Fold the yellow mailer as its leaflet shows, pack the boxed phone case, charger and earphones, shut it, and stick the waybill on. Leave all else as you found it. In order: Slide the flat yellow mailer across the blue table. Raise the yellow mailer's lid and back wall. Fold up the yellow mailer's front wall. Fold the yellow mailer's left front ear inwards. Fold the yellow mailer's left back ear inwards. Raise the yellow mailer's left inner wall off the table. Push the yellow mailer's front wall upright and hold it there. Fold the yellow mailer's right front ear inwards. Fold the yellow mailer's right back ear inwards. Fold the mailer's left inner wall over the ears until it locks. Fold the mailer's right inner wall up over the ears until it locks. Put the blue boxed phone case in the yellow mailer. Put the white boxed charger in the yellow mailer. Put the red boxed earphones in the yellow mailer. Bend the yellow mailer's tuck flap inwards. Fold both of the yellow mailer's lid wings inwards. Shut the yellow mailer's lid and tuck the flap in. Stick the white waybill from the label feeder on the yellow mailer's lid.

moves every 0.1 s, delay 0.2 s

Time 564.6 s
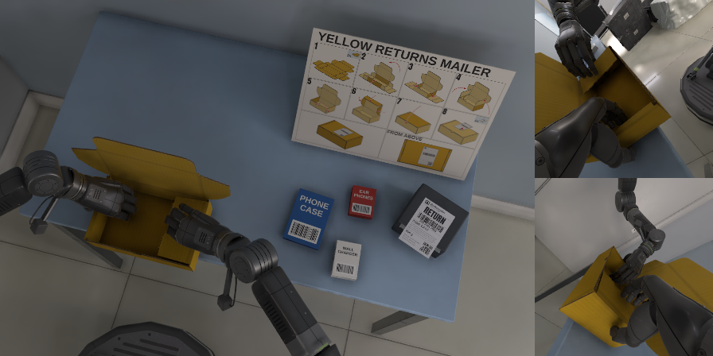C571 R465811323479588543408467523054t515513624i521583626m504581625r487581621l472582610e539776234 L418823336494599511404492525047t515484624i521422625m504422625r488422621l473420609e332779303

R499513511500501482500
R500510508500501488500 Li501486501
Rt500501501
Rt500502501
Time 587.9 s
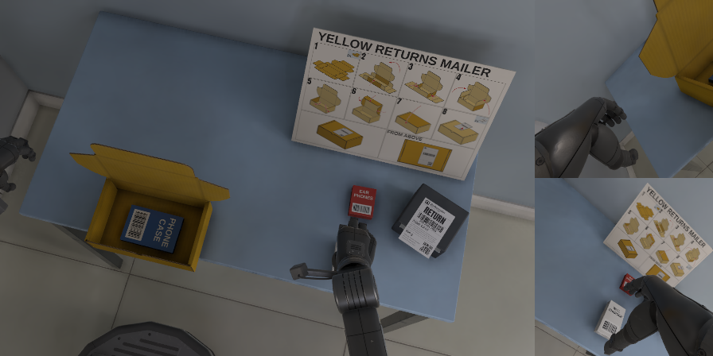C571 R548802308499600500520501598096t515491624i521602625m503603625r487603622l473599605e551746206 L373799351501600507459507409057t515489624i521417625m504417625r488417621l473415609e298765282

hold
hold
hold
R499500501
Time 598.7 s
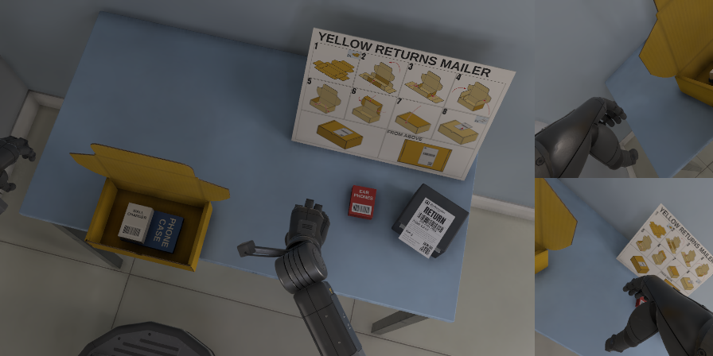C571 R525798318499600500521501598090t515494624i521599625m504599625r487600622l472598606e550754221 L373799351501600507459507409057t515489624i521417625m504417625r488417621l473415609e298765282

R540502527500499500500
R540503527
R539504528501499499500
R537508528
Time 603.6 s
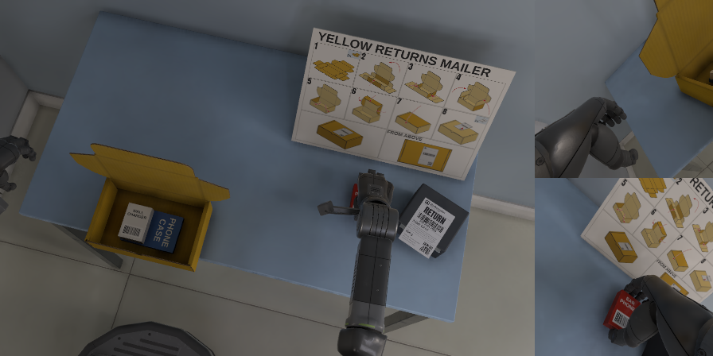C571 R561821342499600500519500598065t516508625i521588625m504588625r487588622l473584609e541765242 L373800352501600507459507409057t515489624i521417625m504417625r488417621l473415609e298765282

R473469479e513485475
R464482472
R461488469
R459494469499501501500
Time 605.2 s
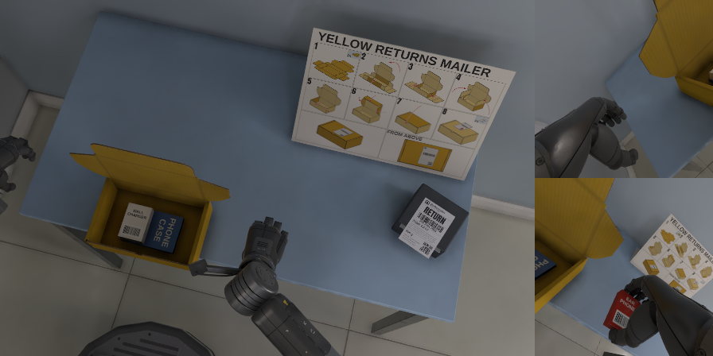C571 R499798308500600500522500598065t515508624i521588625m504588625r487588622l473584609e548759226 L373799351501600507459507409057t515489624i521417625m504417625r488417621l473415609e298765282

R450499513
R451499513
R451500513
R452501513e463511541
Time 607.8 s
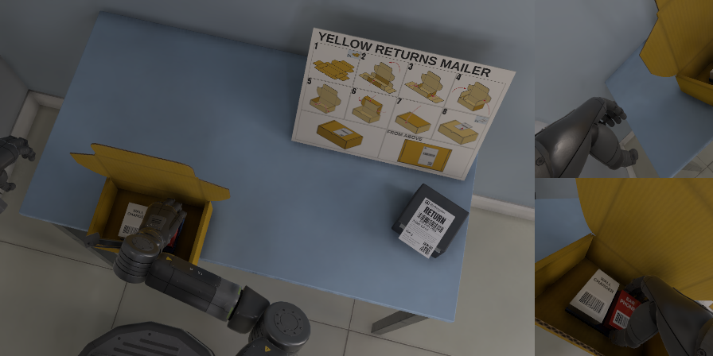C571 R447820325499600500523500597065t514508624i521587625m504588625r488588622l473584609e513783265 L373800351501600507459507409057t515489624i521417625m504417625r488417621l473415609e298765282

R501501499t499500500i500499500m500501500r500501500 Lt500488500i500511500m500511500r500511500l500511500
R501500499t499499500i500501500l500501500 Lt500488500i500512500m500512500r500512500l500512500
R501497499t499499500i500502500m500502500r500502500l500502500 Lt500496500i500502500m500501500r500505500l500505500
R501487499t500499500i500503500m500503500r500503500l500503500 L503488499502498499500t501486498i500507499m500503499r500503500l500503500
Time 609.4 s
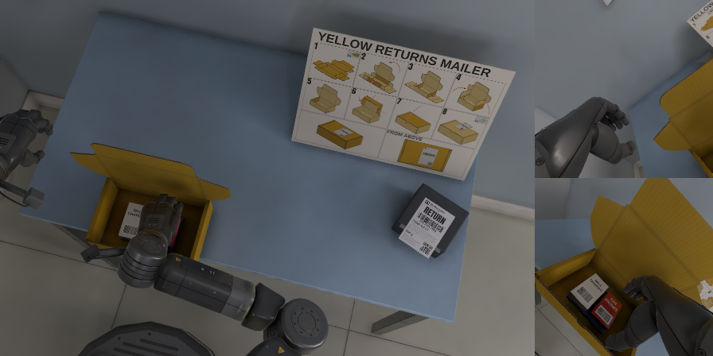C571 R451802320502600500498500600082t515498624i521595625m504595625r488596622l472596606e520775266 L402758352505595531478532408030t515476625i521431626m504430625r488429621l473427609e325763308

R510498493500481498500 L550487493e550486517
R510498494500481498500 L551491492e548487513
R511499495500481499500 L551495491e548490508
R511499495500481499500 L551501489e544492505
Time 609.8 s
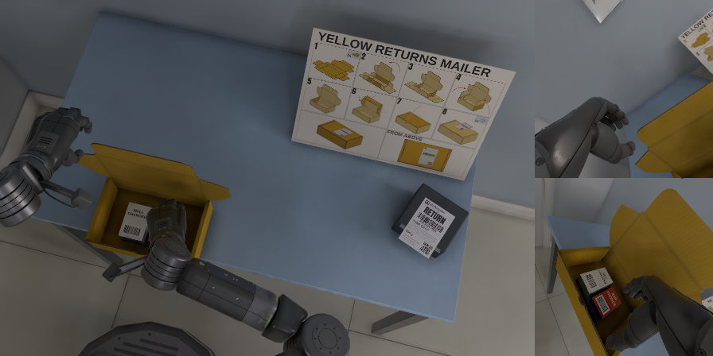C571 R455802317505600501470501595082t515498624i521595625m504595625r488596622l472596606e529771259 L423751349505595532478532408031t515476625i521430626m504430625r488429621l473427609e348758318

R511498496501481498500 L549505486e536484504
R511499496500481498500 L536505488e525483503
R511500497500481498500 L516501494e510490501
R510500498500481498500
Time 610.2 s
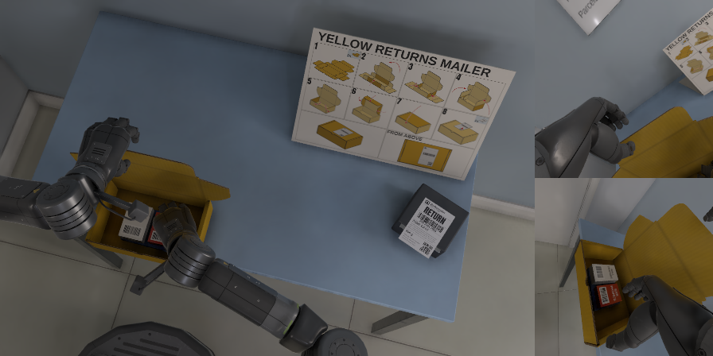C571 R460802315507600503444501583082t515498624i521595625m504595625r488596622l472596606e535766253 L445752344504595532478532408031t515476625i521430626m504430625r488429621l473427609e367752320

R509500499500481498500
R510500500500481498500
R512500501500481498500
R512500501500481498500
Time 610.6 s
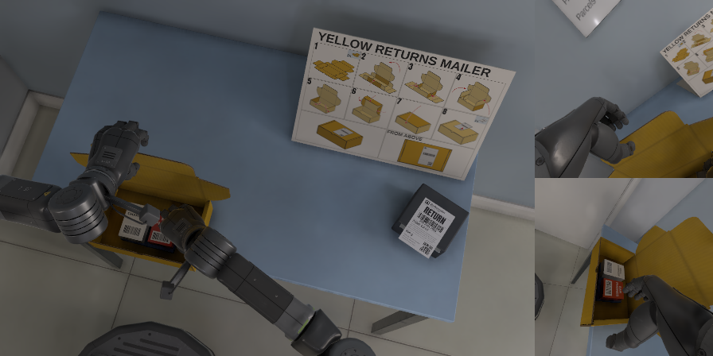C571 R465802315509600505423503564082t515498624i521595625m504595625r488596622l472596606e539762249 L447753344505595532478532408031t515476625i521430626m504430625r488429621l473427609e370750321

R510501501500480498500
R510501502501480498500
R510501503501481498500
R507500503500485498500
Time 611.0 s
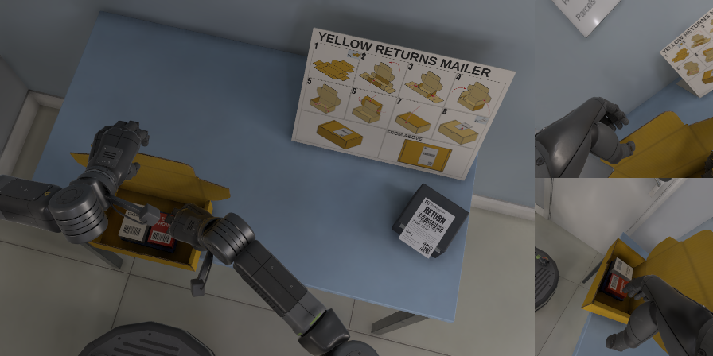C571 R470803315509599507408506539082t515498624i521595625m504595625r488596622l472596606e541760248 L447753344505595532478532408031t515476625i521430626m504430625r488429621l473427609e370750321

hold
R499499500500498500500
hold
hold
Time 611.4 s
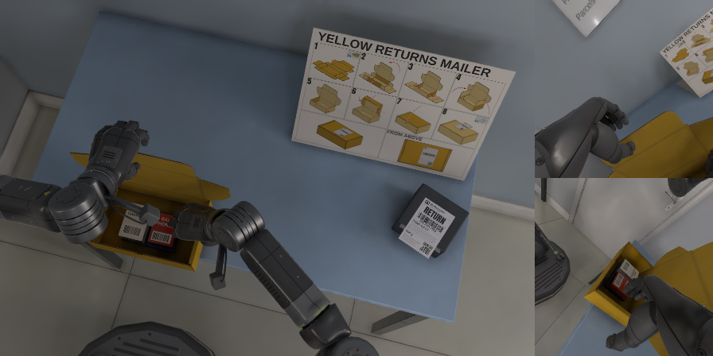C571 R473803317510599509403507523082t515498624i521595625m504595625r488596622l472596606e540759250 L447753344505595532478532408031t515476625i521430626m504430625r488429621l473427609e370750321

L499499499
hold
R498500499 L498499500
hold
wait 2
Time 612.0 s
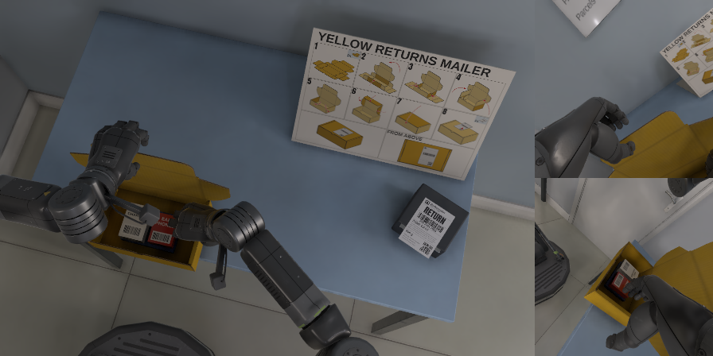C571 R473803317509599510403507523082t515498624i521595625m504595625r488596622l472596606e540760249 L447753344505595532478532408031t515476625i521430626m504430625r488429621l473427609e370750321

R500520501500499499500t500505500i500495500m500495500r500495500l500492503 Lt500494500i500506500m500505500r500504500l500505500
R501541502i500490500r500490500 L499502499
R501547501500499500500t500505500i500495500m500495500r500496500 L500516502496500501500t500494500i500506500m500505500r500504500l500505500e495499501
R500541500t500505500i500495500m500495500r500496500 L500528505492499501500t500495500i500506500m500505500r500504500l500505500e491495502
R499527500t500505500m500495500r500498500 L499521504493498501500t500496500i500506500m500505500r500504500l500505500e494497501
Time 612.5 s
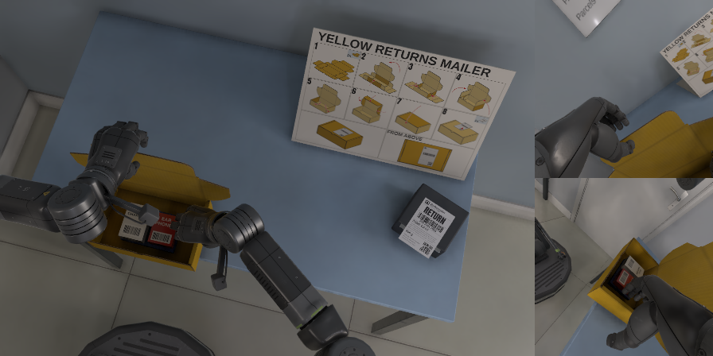C571 R473812317510599509403508522075t515502624i521591625m504592625r488591622l472591609e539763249 L447753344505595532478532408024t515472625i521434626m504433625r488432621l473431609e369750321

R499514499t500503500i500499500m500499500 Lt500495500i500506500m500505500r500504500l500505500
R500509499t500513500i499493500m500497500 Lt500495500i500507500m500505500r500504500l500505500
R501512499t501523498i499488500m500494499 Lt500495500i500506500m500505500r500504500l500505500
R502512499t500499500i500501500m500498500 Lt500495500i500507500m500505500r500504500l500505500
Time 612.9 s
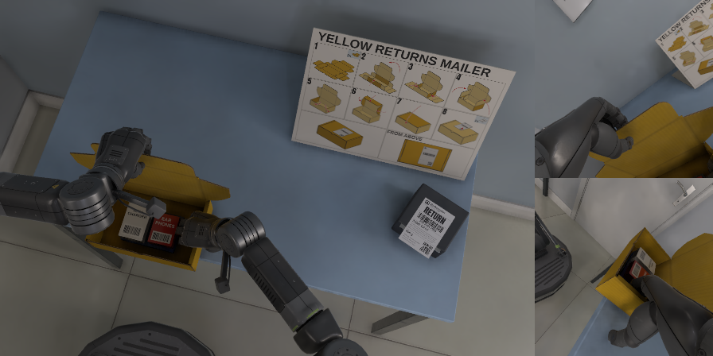C571 R473823318509599510403506522065t515507624i521585625m504587625r488587622l473588609e537768248 L447761345503597524479524405012t515467625i521441626m504439625r488437621l473437609e367749321

Rt500492500 L499500501t500495500m500505500r500504500l500505500
Ri501505501 Lt500495500i500504499m500505500r500504500l500505500
Ri501504501 Lt500493498i500506498m500501499r500507500l500502500
Ri501504502 Lt502480491i499512495m500503497r500510500
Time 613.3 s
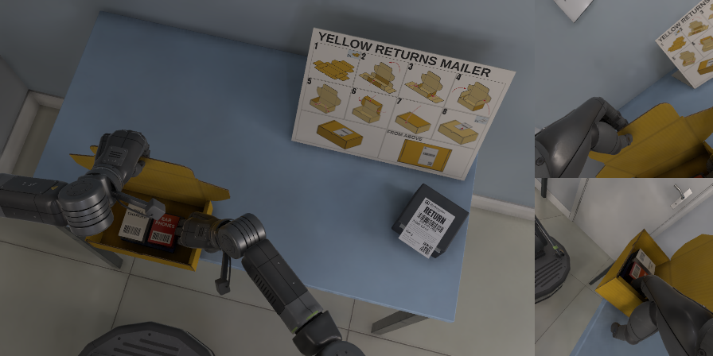C571 R472824318506599511402504522055t515514625i521583624m504584625r488587622l473588609e537769248 L447761344503597524479524405001t515462625i521447626m504445625r488441621l473442609e367749321

R502511499 Lt504469484i498518492m501506496l501503499
Ri500504501 Lt505466482i498519491m501507496r501505498l501503499
Ri500505501 Li498519491r501507496
L500500502r501508496
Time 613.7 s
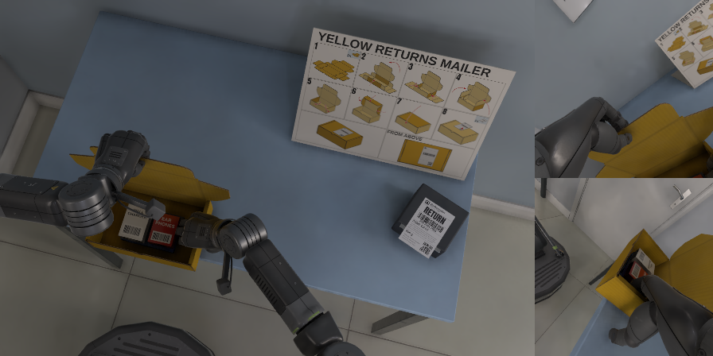C571 R472824318506599511402504522061t515509624i521584625m504585625r488587622l473588609e537769248 L447761344503597524479524405000t515461624i521449626m504447624r487447623l472444610e367749321

Ri500506501 L500500503r501506497
L500500503m500506497r501507497
Ri500507500
hold
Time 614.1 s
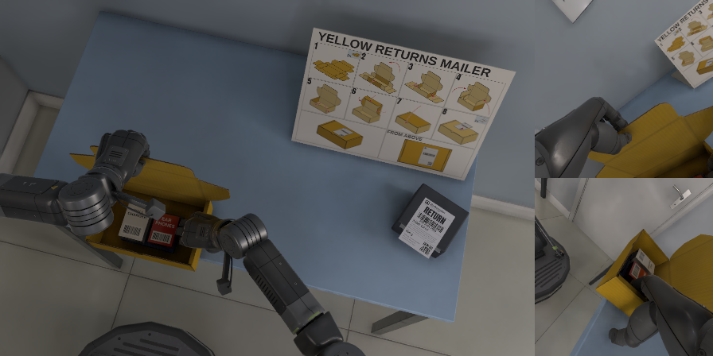C571 R473824318506599511402503522061t515508624i521584626m504585625r488587622l473588609e537768247 L447761345503597524479524405000t515460624i520449626m505447624r487447622l472444609e367749321

hold
Ri501507500 L499502500506500498500
L499504498512500497500
Ri501507500 L498505495516499497500
L498505494518499497500m500505498r502508496
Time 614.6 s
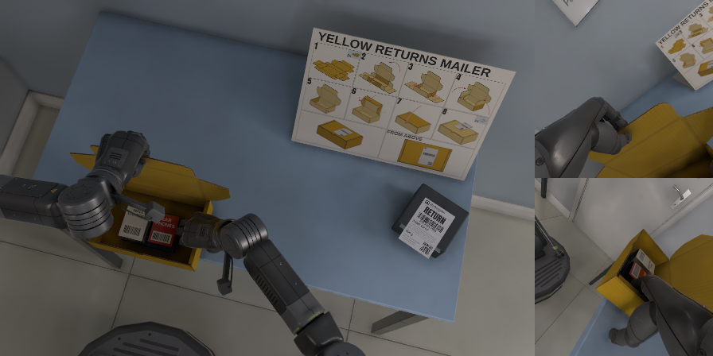C571 R473824318506599511402503522061t515508624i521584625m504585625r488587622l473588609e537768247 L447762345505595529478530407000t515460624i520449626m505447624r487447622l472444609e366750321

Ri501508500 L498506494518499496500
L498506493518499496500e496505499
L497507492519499496500e498504499
L498508493519499496500
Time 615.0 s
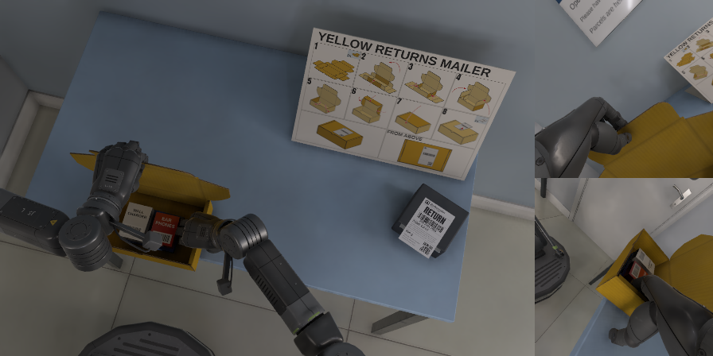C571 R473824318506599511402504522062t515508624i521585625m504585625r488587622l473588609e537768247 L447762342509585552481553418000t514460624i520448626m504447625r487447623l472443610e364752321

Ri500508500 L498508493518499496500
L498509493519499496500
L498510493519499495500t505468484l502505498
L498511493519499495500
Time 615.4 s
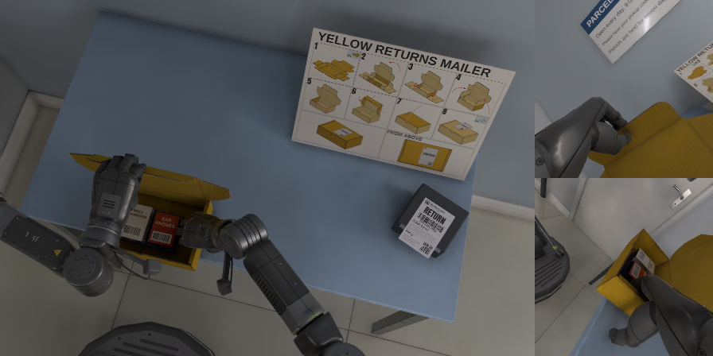C571 R473824318506599511402504522062t515508624i521585625m504585625r488587622l473588609e537769247 L446763339514567573485574435000t514460624i520448626m504447625r487447623l472443610e363754320

L498512493519499496500e503521494
L499512494518500496500e501525492
L499508497511500497500e500517494
Ri501509501 Lm500505498r502509495l502503499
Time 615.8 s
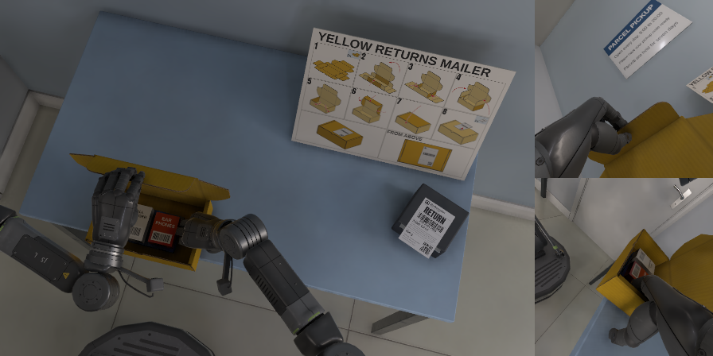C571 R473824317506599511402504522062t515508624i521585625m504585625r488587622l473588609e537769247 L445766335517544588490590457000t514460624i520448626m504447625r487447623l472443609e364760319

hold
L501502503500499500500
Ri501509500
L500503501501499499500t505471486i499518492m500504498r501508496
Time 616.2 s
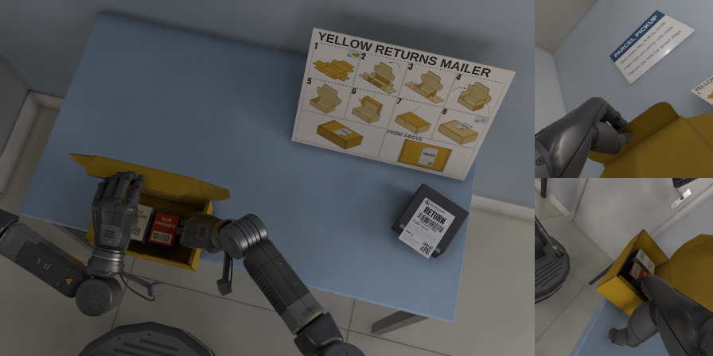C571 R473823317506599511402504522061t515508624i521585626m504585625r488587622l473588609e537768247 L445767335518537591491593464000t514460624i520448626m504447625r488447622l472443609e363764317

Ri501510499 L499509496507499498500t504476489i500515494m500503499r501507496l502502499e502514495
L498516491514500497500t504479491i499513495m500502500e501525490
Re499499504 L499520491516500497500t503481492i497512495m500501500e500529487
L500522494515500497500t502483493r501506497l501500500e499528485
L500522499513500497500t503485495i499512496l500499500e498527485
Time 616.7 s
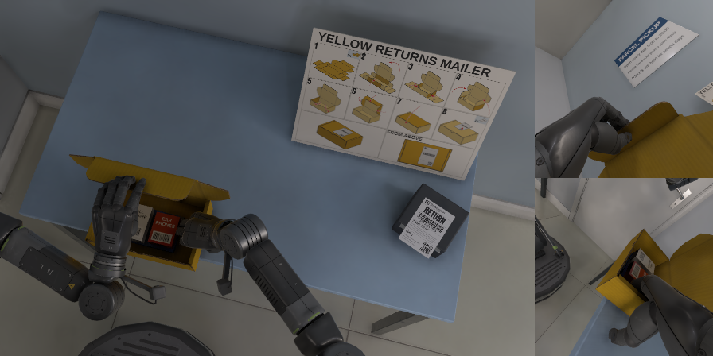C571 R473824318506599511402504522062t515508624i521585626m504585625r488587622l473588609e537769247 L444768333518531593493595470000t515460624i524448626m504447625r488447622l473444609e363769315

L501523501511500498500t503486495l499498500e498525485
L501522505509500498500t503486495i498511496r500505497e498523485
L502521507507500499500r500503498e498521485
L502519508503500500500l499499500e499517488
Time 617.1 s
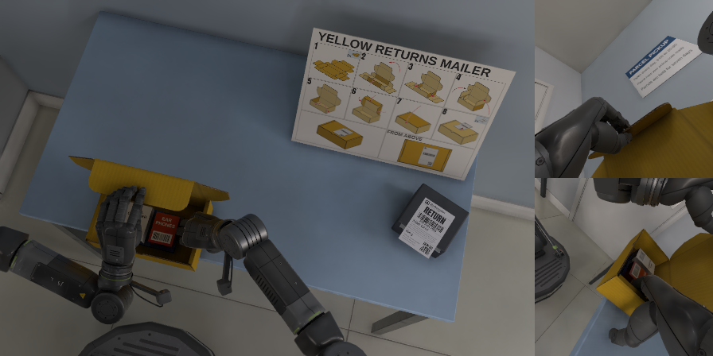C571 R473824318506599511402504522062t515508624i521585625m504585625r488587622l473588609e538768248 L444776331519507598498600493000t515460624i522447627m504446626r488448621l474444609e362779310

L502516508t502486495e499513490
L501505504495500501500t502487496m501506498r501503498e495511491
L499495498490500502500t502488496m501508497e491511491
L499486495486500503500e490509492
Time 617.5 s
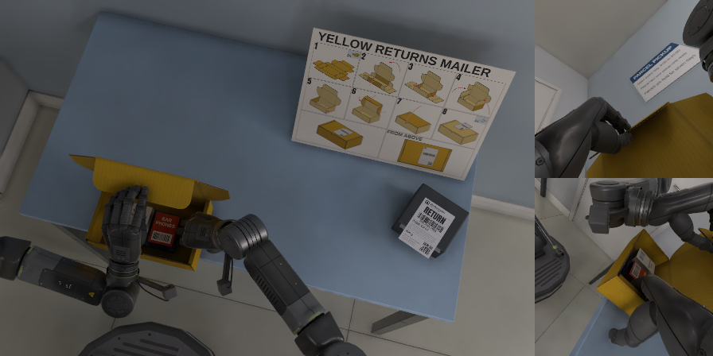C571 R473824317506599511403504522062t515508624i521586625m504585625r488587622l473588609e538767248 L445781333519498598500600502003t516460624i520443627m503442627r488446621l472442609e361786305

Ri501510500 L499481497485500503500t501488496i500515495r500502499
L500477502485500503500i500516494m500505497
L501476505486500503500
L501483505491500502500i499513495m500502498
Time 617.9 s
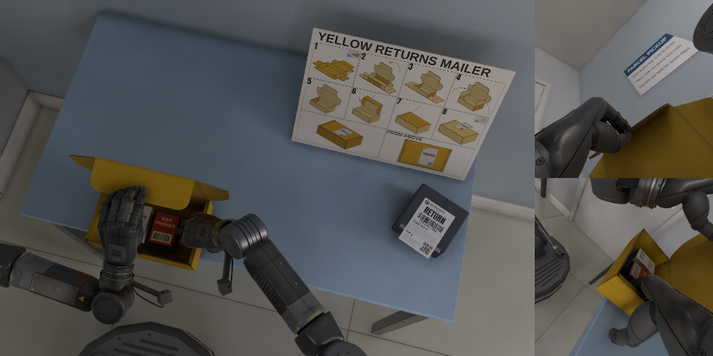C571 R473824318506599511402504522062t515508624i521586625m504585625r488587622l473588609e538767248 L444776331519514597497599486000t516460624i520446627m504445626r488447620l472442609e358789302

hold
Lt501487495i498511496m500501500
hold
L500499502499500500500t501491497i498508497
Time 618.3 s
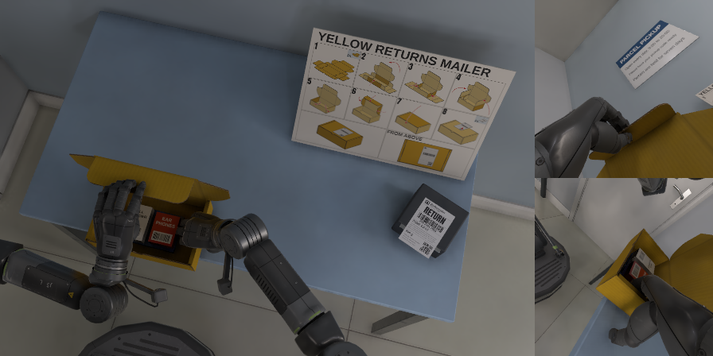C571 R473824318506599511402504522062t515508624i521586625m504585625r488587622l473588609e538767248 L444770332518528594493596473000t516460624i523448626m504446625r488446621l472442609e358787304

L500493505496500501500t500497499i500503499m500501499r500501500
L501486508493500501500t500501500i501500500m500500499r500500499
Ri501509499 L500485504493500501500t500502500i501499500m500499499r500499500l500498500
L498487497495500501500t500502500i500498500m500498500r500498500l500497500e505495505
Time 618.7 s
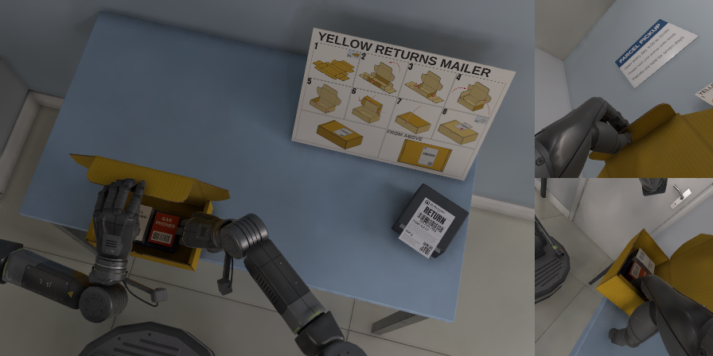C571 R473824318506599511402504522062t515508624i521586625m504585625r488587622l473588609e538767248 L445769332518530594493595471000t515460624i522447626m504446626r488446621l472442609e358786304

L496485489t501501500i500497500m500497500r500497500l500496500e506500501
R500510499i500508500 L493483485498500499500t501504500i500493500m500494501r500494500l500494500e505509493
R500502499 L483488491495501497500t500510500i499487500m500489501r500490500l500490501e493511491
R500490499i500508501 L473494502491502495500t500514500i499486499m500486500r500484501l500487501e477505495
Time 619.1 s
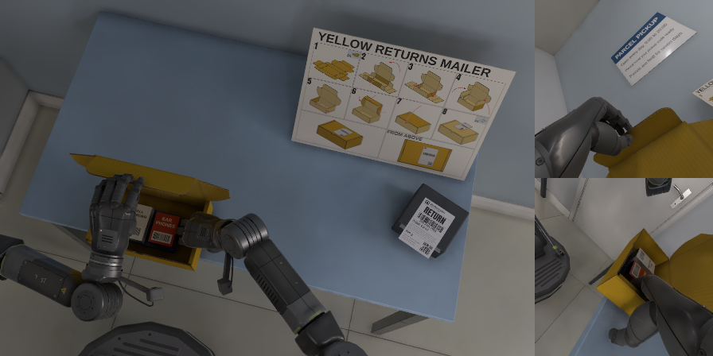C571 R473824318506599511402504522062t515508624i521586624m504585625r488587622l473588609e538768248 L444763331518537591491593464004t515464625i523445626m504444625r488444621l472439609e361785306

R498474500 L467497509488503493500t499515500i499485499m500486500l500485501e468500497
R498459501i500497501 L466496511485504491500i499490499r500490500l500490500e466497497
R499455499i500492500 L467497511484504490500r500496500l500497499e465496495
R501458497499501500500 L468497511484504490500r500498500e464494494
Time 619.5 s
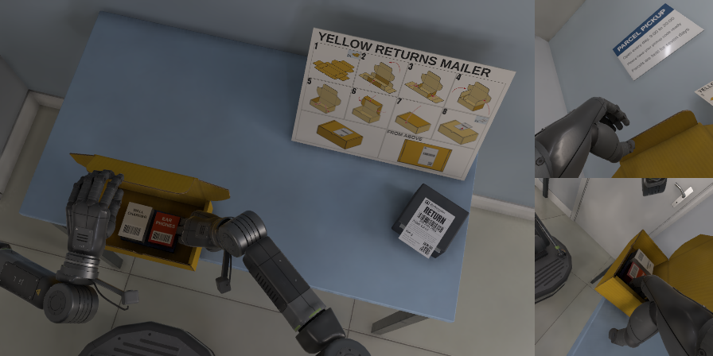C571 R473819318509599510403506522066t515508624i521594625m504585625r488587622l473588609e538765249 L435760330523547585496588453031t515476625i522431626m503430625r488429622l472426610e353788303

R506472494498506504500i500495500 L469497513484503490500e462491493
R512487490497513508500 L469498515484504491500e460488492
R515493488496516510500 L471498517485504491500e459486491
R517495488495516510500 L471500518484504491500
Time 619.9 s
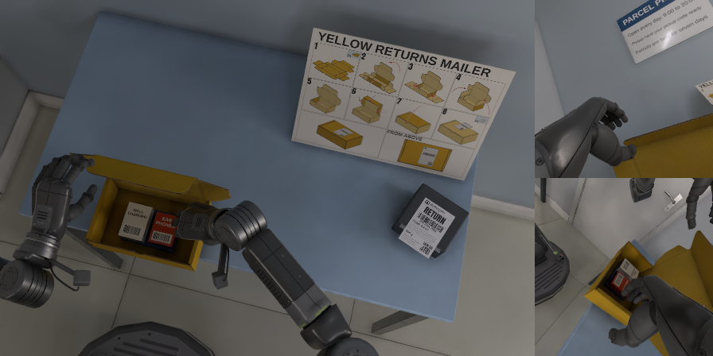C571 R474803317507599508403505525063t515508624i521586625m504585625r488587622l473588609e541759248 L422759335536562570504574433042t515482625i521425625m503425625r488425622l472423609e337785301

R517493490496516510500 L472500519484504490500
R517493491496516510500 L473502520484504490500
R518492493496516510500 L474504521484504491500
R518492494495516510500 L475506521484504491500
